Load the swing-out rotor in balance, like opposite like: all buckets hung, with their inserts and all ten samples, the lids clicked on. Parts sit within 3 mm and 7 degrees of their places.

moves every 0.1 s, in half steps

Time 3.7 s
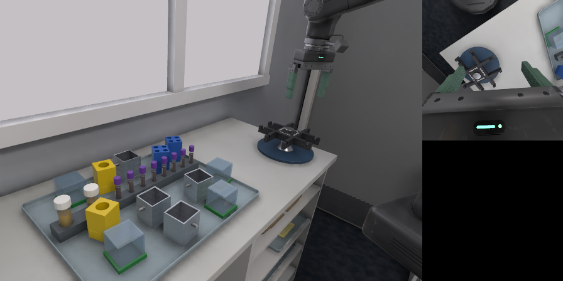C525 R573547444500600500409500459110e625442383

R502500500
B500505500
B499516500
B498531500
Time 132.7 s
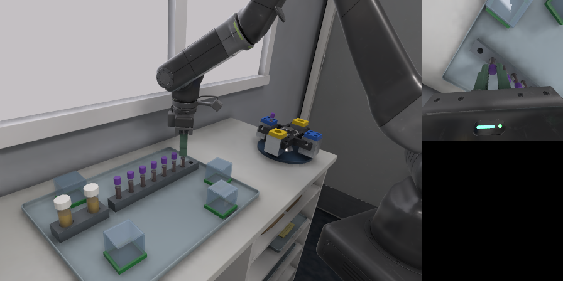C525 R486591425500600500506500400015e539469382

hold
R504498499500500500495
hold
hold
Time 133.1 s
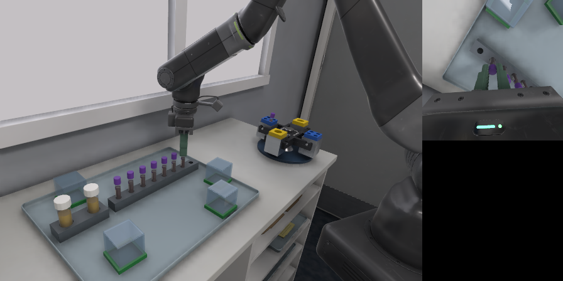C525 R487591425500600500506500400014e540469382

R502498500
hold
R502496500
R502484498
R502466498
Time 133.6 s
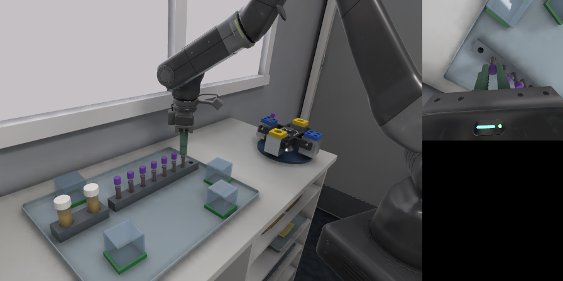C525 R486589425500600500506500400014e540468382

R504450501
R509442505
R525444522
R543450540
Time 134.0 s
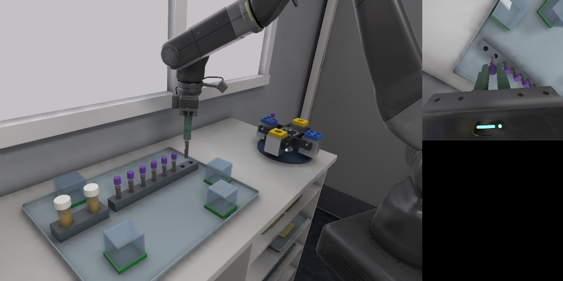C525 R490577428500600500506500400014e546463380

R563458559
R574462568
R579466573
R579470573
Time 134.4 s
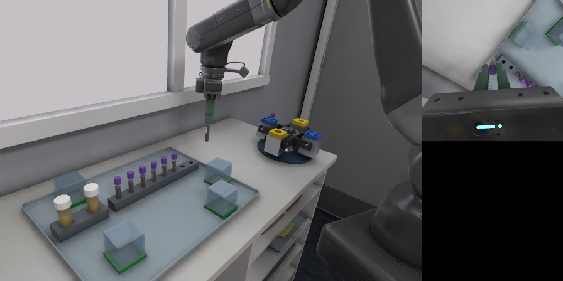C525 R505569443500600500506500400014e556459385

R579474573
R581476575
R581478575
R581480575
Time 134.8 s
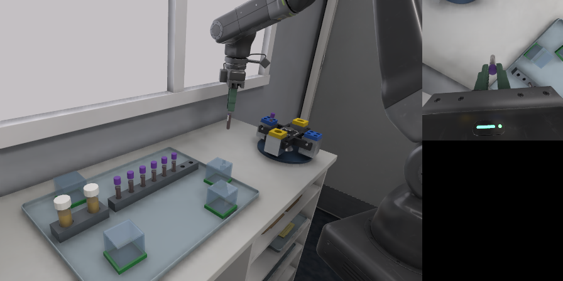C525 R523565459500600500506500400014e564457392

R581482575
R581484575
R581484575
R581488575
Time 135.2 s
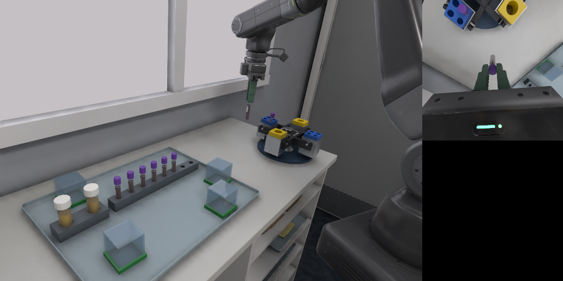C525 R540561476500600500506500400014e571458400

R581490575
R579492575
R573498570
R567504561
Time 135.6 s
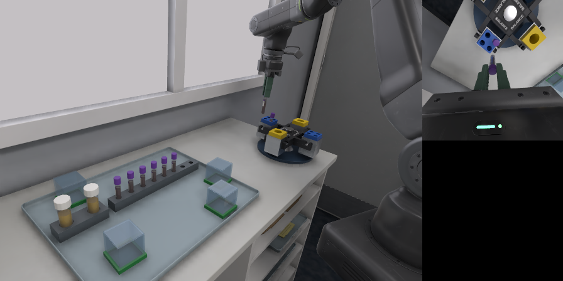C525 R557561492500600500506500400014e577462410

R551506545
R533506529
R515504512
hold
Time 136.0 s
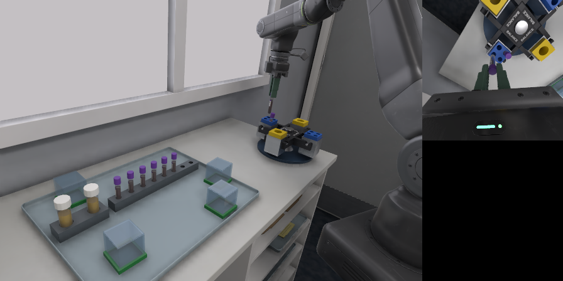C525 R563562498500600500506500400014e580465415

hold
hold
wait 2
R499500496
hold
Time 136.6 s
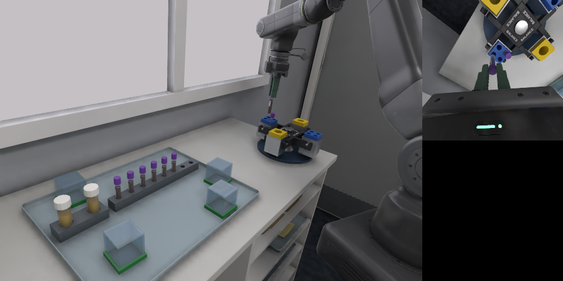C525 R562562498500600500506500400014e580465415

R498498498
hold
hold
R503506496
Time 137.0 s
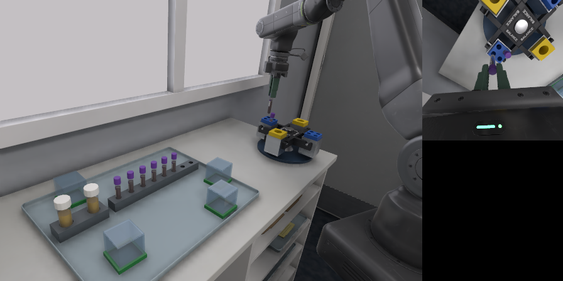C525 R562562498500600500506500400014e580465415

R503514494
R503520494
R501522496
R500530498
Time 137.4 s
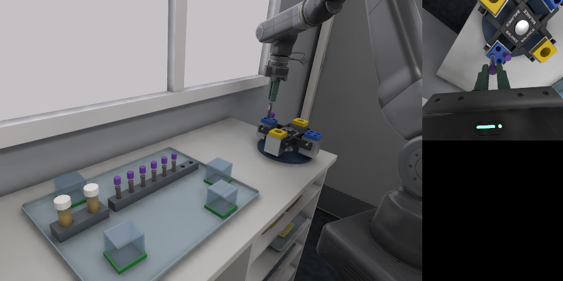C525 R562566497500600500506500400014e579466416

R500536500
R498538500
R498534500502500498500
R500530500
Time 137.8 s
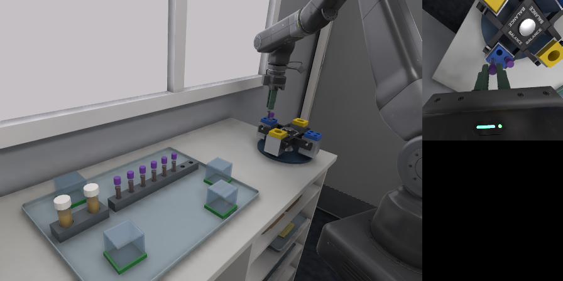C525 R562574497501600500506500400014e578469419

R500522500
R500512498
R500506498
hold
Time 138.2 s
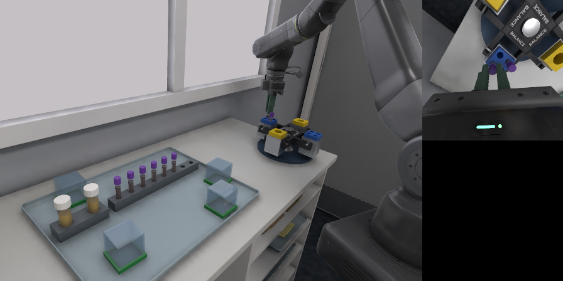C525 R562578497501600501506501400014e577470420

hold
hold
hold
hold
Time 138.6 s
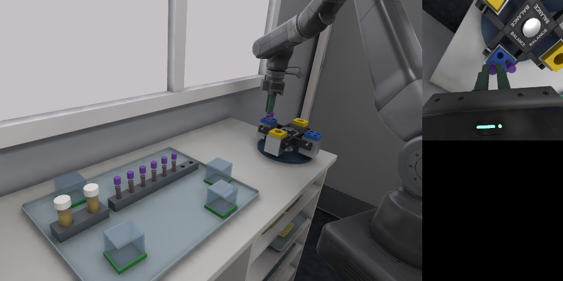C525 R562578498501600501506501400014e577470420

R500500498500500500510
R500500498500500500508
hold
R500498498
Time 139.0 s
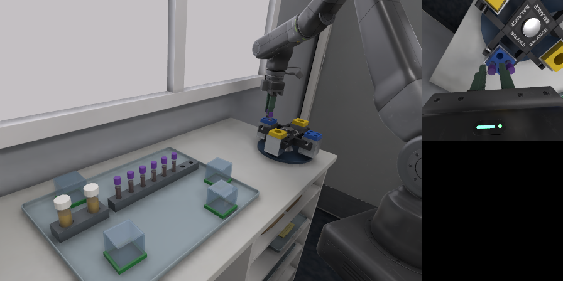C525 R562578497501600501506500400024e577470420

hold
hold
hold
hold
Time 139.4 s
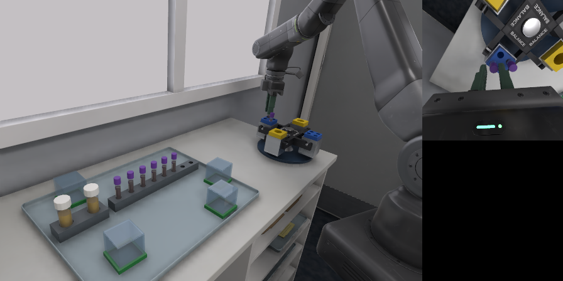C525 R562578497501600501506500400022e577470420

hold
hold
hold
hold
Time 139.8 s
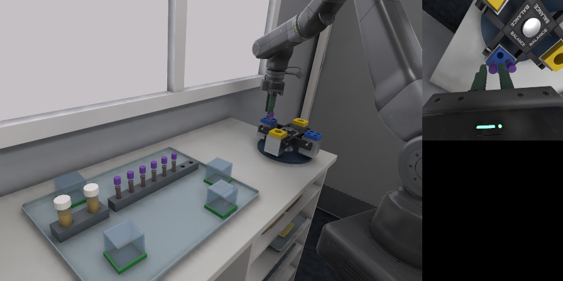C525 R562578497501600501506500400022e577470420

hold
hold
hold
hold
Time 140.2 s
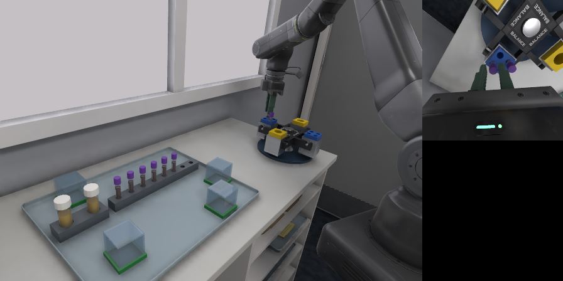C525 R562578497501600501506500400022e577470420

R500482498
R499468496
R488460486
R474464470500500500503
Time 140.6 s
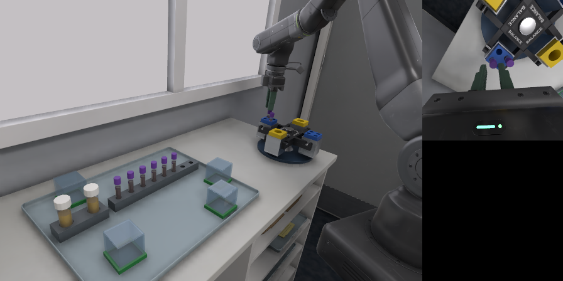C525 R561573496501600501506501400022e577468417

R452472449
R434480435
R423490423
R422496421
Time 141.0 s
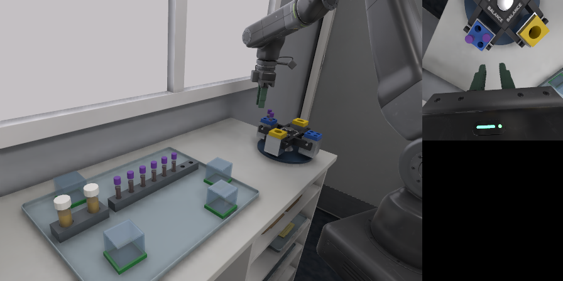C525 R548569484501600501506501400025e573462408

R422500419
R422502421
R422504421
R422506421498500502500
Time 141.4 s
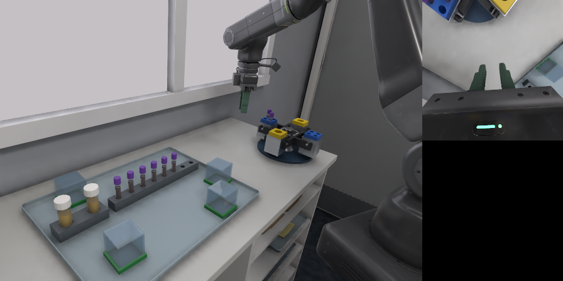C525 R530569467501600501506501400025e566459398

R422508419
R422506421500500502500
R422508421
R422510421
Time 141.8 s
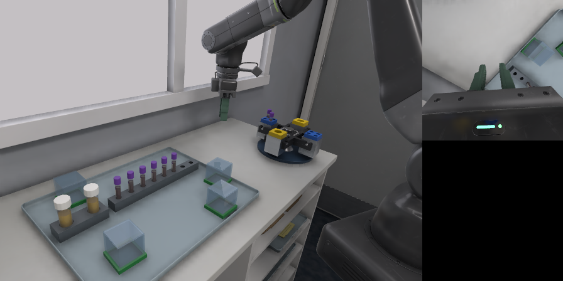C525 R513571450501600501506501400025e559459390

R422512421
R424514421
R424516421
R425516424
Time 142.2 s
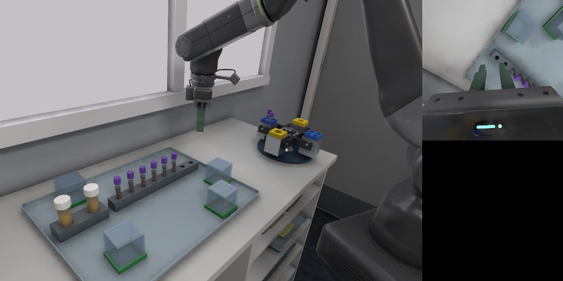C525 R495575433501600501506501400025e550461382

R431518428
R438518437
R454514452
R472510468
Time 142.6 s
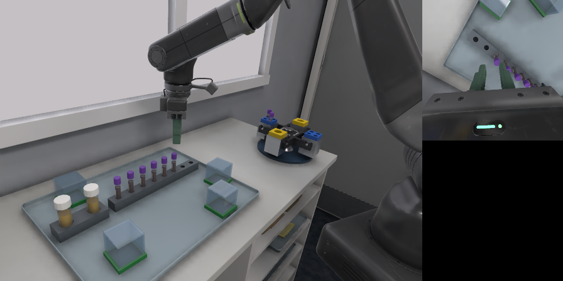C525 R481579419501600501506500400025e542465377

R490506487
R499502496
hold
hold
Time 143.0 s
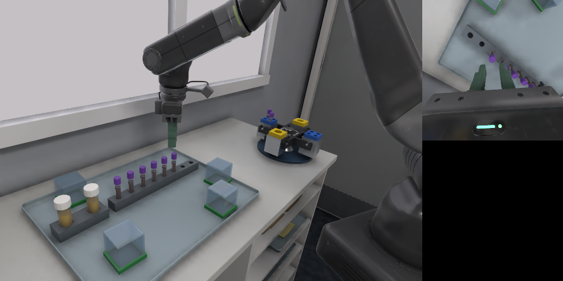C525 R479580417500600500506500400025e541466376

hold
hold
R506496501
hold
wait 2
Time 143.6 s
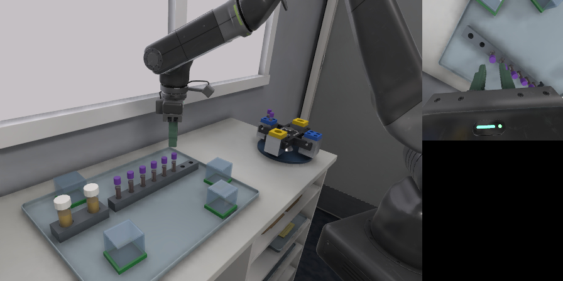C525 R480580418500600500506500400025e541465376

R502512498
R502526498
R502534500
R502532500
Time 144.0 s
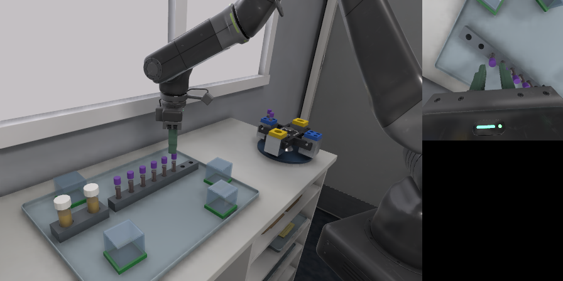C525 R480586418500600500506500400025e539468377

R502526500
R504522499
R504516499
R502510498
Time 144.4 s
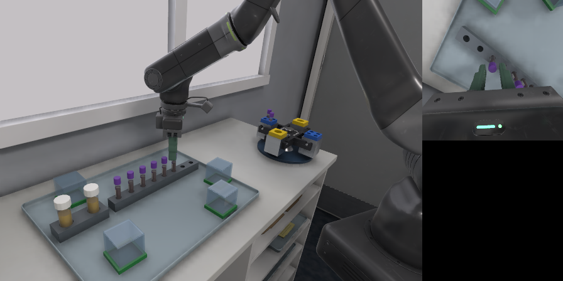C525 R480590418500600500506500400025e537470378

R502504498
hold
R502498500500500500495
hold
hold
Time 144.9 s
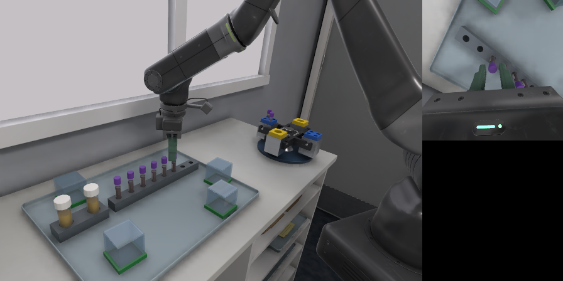C525 R480591418500600500506500400025e536470378

hold
hold
R502498498500500502495
hold
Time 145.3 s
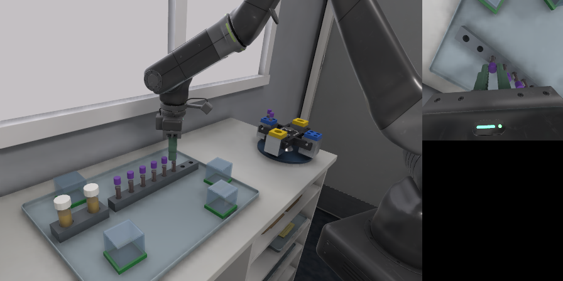C525 R480591418500600500506500400015e537470378

R502498498500500500495
hold
R502498500500500500495
hold
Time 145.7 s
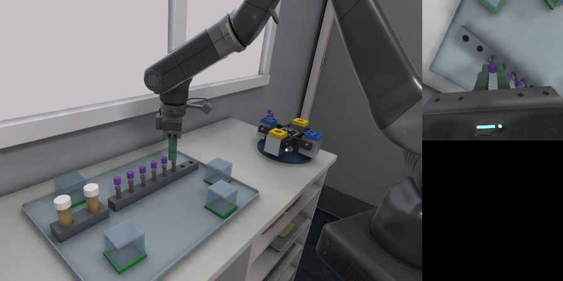C525 R480591418500600500506500400014e536470378

hold
hold
R502484498
R504468499
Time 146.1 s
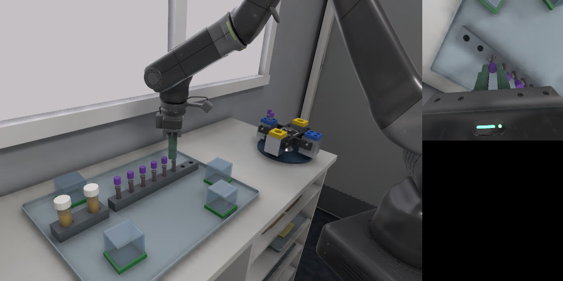C525 R480589418500600500506500400014e537470378

R504450501
R507442505
R522444519
R540450536
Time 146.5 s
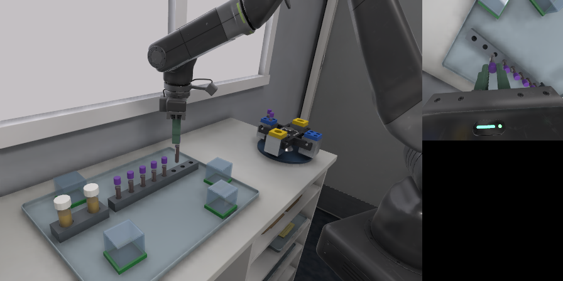C525 R483577421500600500506500400014e543465377

R558454552
R568456564
R574458568
R575462571
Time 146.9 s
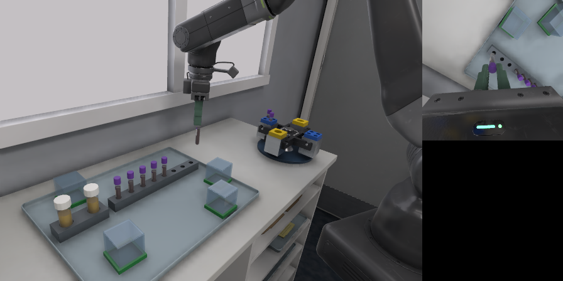C525 R497568435500600500506500400014e553459381

R575466571
R575466571
R575468571
R575470572
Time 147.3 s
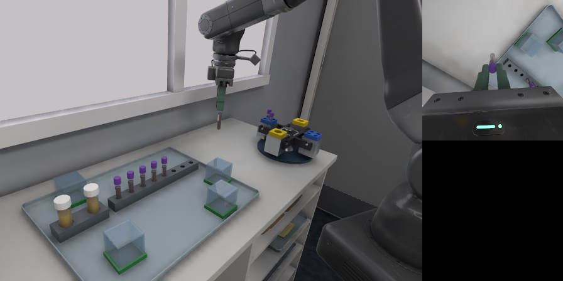C525 R513562450500600500506500400014e562456387

R577472573
R577474573
R577474571
R577476571
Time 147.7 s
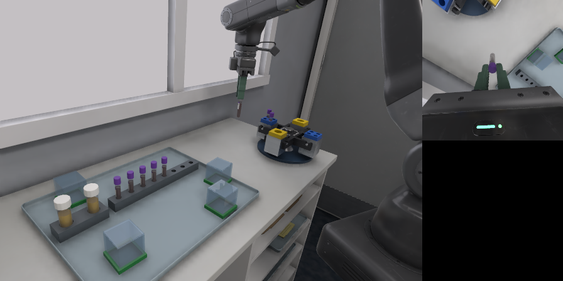C525 R530556466500600500506500400014e569456393

R577478573
R577482575
R577486573
R575488571
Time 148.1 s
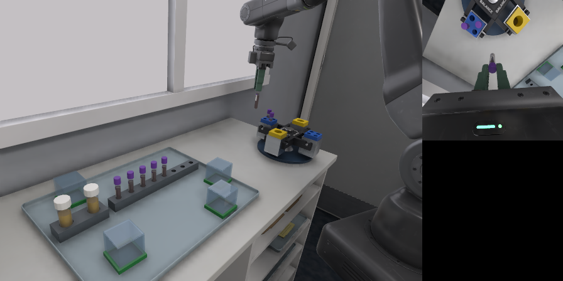C525 R546553482500600500506500400014e575457401

R568496565
R557506554
R538524535
R520538517
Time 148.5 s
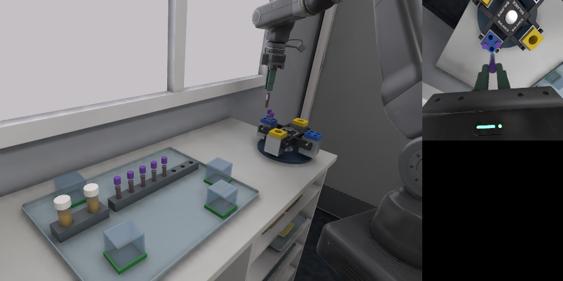C525 R557556493500600500506500400014e579461409

R506540503
R500534498
R500520498
R500506498
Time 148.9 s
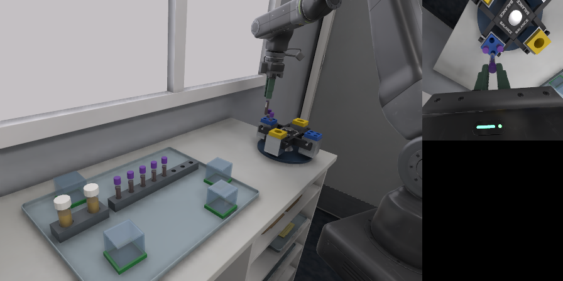C525 R557562493500600500506500400014e578463412

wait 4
R500498498
R498498498
hold
hold
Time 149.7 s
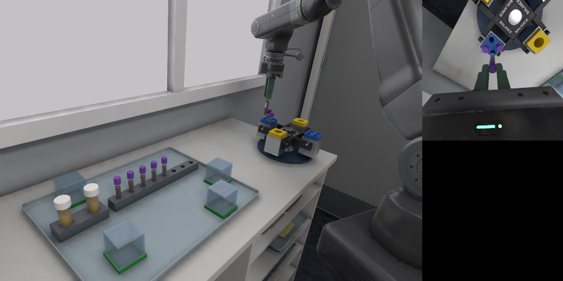C525 R557562493500600500506500400014e578463412

hold
R503506496
R503514496
R503520496
R502522498
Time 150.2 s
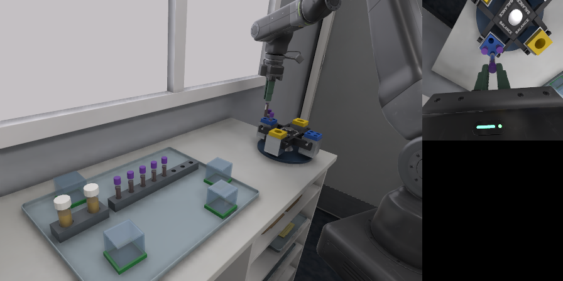C525 R557565493500600500506500400014e577464413

R500528498
R500534498
R500538500
R500536500
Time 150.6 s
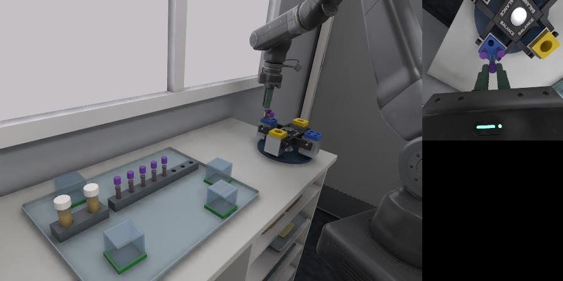C525 R557572493500600500506500400014e576467415

R500530498
R500522498
R500514498
R500506498
